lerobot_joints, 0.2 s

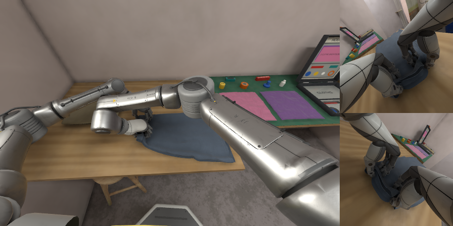R joints 88 -6 -87 67 -116 108 -29, 487 166 798, 8 0 -100, 50 -87 4, 22, tips 15 29 135, 25 66 136, 7 69 134, -11 64 132. L joints 49 53 -50 101 103 -69 -47, 573 174 798, -12 -4 -99, 7 100 -5, 21, tips 15 -28 135, 25 -63 135, 7 -67 134, -11 -66 132. Torso joints 660. Base. Head 3 48. Camera 132 5 1357, 67 3 -74, 5 -100 0
{"right_j1.pos": 87.9, "right_j2.pos": -6.4, "right_j3.pos": -86.8, "right_j4.pos": 66.7, "right_j5.pos": -116.0, "right_j6.pos": 108.4, "right_j7.pos": -29.4, "right_grip.pos": 21, "right_thumb_x.pos": 15.0, "right_thumb_y.pos": 29.2, "right_thumb_z.pos": 134.8, "right_index_x.pos": 24.6, "right_index_y.pos": 66.3, "right_index_z.pos": 135.5, "right_middle_x.pos": 6.5, "right_middle_y.pos": 68.7, "right_middle_z.pos": 134.2, "right_ring_x.pos": -11.4, "right_ring_y.pos": 64.2, "right_ring_z.pos": 131.9, "left_j1.pos": 48.5, "left_j2.pos": 52.8, "left_j3.pos": -50.3, "left_j4.pos": 100.6, "left_j5.pos": 103.0, "left_j6.pos": -68.8, "left_j7.pos": -46.8, "left_grip.pos": 20, "left_thumb_x.pos": 14.8, "left_thumb_y.pos": -27.6, "left_thumb_z.pos": 134.5, "left_index_x.pos": 25.2, "left_index_y.pos": -63.3, "left_index_z.pos": 135.5, "left_middle_x.pos": 6.9, "left_middle_y.pos": -66.5, "left_middle_z.pos": 134.2, "left_ring_x.pos": -11.0, "left_ring_y.pos": -65.6, "left_ring_z.pos": 131.9, "t1.pos": 659.7, "forward.pos": 0.0, "left.pos": 0.0, "turn_left.pos": 0.0, "pan.pos": 2.8, "tilt.pos": 47.5}

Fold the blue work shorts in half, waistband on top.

{"right_j1.pos": 87.5, "right_j2.pos": -5.9, "right_j3.pos": -87.0, "right_j4.pos": 66.9, "right_j5.pos": -116.2, "right_j6.pos": 107.7, "right_j7.pos": -29.5, "right_grip.pos": 15, "right_thumb_x.pos": 15.7, "right_thumb_y.pos": 35.8, "right_thumb_z.pos": 135.0, "right_index_x.pos": 24.6, "right_index_y.pos": 65.3, "right_index_z.pos": 135.5, "right_middle_x.pos": 6.6, "right_middle_y.pos": 72.5, "right_middle_z.pos": 134.9, "right_ring_x.pos": -11.4, "right_ring_y.pos": 58.6, "right_ring_z.pos": 131.0, "left_j1.pos": 48.5, "left_j2.pos": 52.4, "left_j3.pos": -50.8, "left_j4.pos": 100.4, "left_j5.pos": 102.5, "left_j6.pos": -68.9, "left_j7.pos": -46.5, "left_grip.pos": 11, "left_thumb_x.pos": 15.8, "left_thumb_y.pos": -34.7, "left_thumb_z.pos": 134.5, "left_index_x.pos": 25.1, "left_index_y.pos": -58.5, "left_index_z.pos": 135.6, "left_middle_x.pos": 6.9, "left_middle_y.pos": -63.5, "left_middle_z.pos": 135.2, "left_ring_x.pos": -11.0, "left_ring_y.pos": -58.6, "left_ring_z.pos": 130.9, "t1.pos": 658.9, "forward.pos": 0.1, "left.pos": -0.1, "turn_left.pos": 0.0, "pan.pos": 2.9, "tilt.pos": 47.5}
